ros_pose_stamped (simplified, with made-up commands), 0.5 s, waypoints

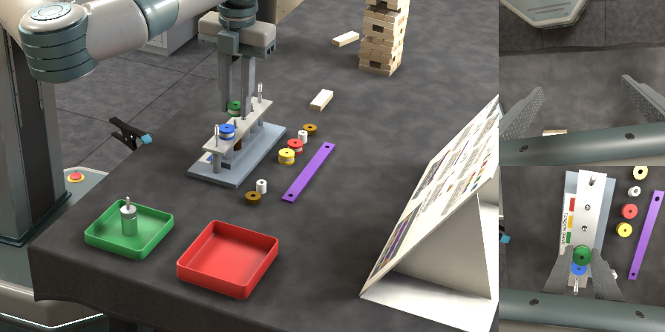R 559 -240 112, 0 0 -100, 100 -10 0, 29. L 455 147 151, 0 0 -100, 0 100 0, 128. Camera 1017 -1491 843, -27 79 -54, 94 34 2
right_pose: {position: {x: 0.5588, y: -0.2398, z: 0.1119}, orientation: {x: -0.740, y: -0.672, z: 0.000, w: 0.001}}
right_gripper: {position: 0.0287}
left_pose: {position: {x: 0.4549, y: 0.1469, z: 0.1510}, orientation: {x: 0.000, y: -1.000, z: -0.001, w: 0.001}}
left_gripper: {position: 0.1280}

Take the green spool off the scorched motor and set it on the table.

right_pose: {position: {x: 0.6228, y: -0.2472, z: 0.0666}, orientation: {x: -0.740, y: -0.673, z: 0.001, w: -0.002}}
right_gripper: {position: 0.0000}
left_pose: {position: {x: 0.4550, y: 0.1468, z: 0.1510}, orientation: {x: 0.000, y: -1.000, z: -0.001, w: 0.001}}
